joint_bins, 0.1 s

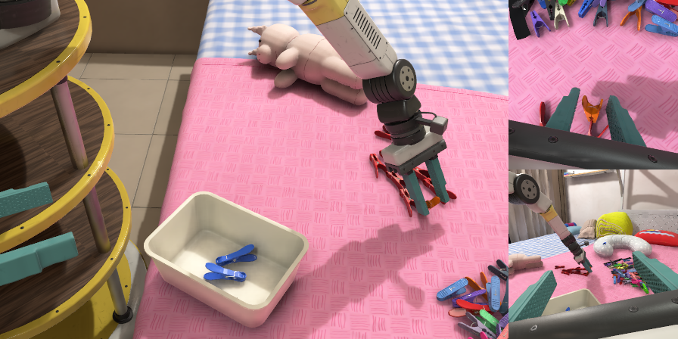R joints 32 59 12 121 77 67 -12, 516 -13 880, 23 97 -7, 95 -21 22, 110. L joints 48 89 -6 45 56 24 66, 645 647 549, 52 7 -85, -23 -95 -21, 40. Camera 952 -124 1298, -55 51 -66, 68 73 0

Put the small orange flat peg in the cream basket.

128 128 128 128 128 128 128 255 128 127 129 130 129 126 127 61
